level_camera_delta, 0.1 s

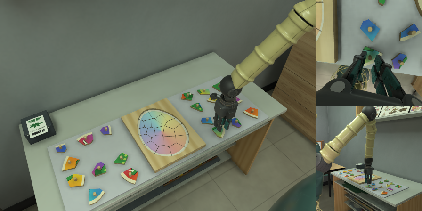R 269 878 722, 0 100 0, 93 0 37, 24. Camera 944, -1 72 69, 100 2 0

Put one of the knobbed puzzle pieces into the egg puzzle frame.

R501506501501500500500
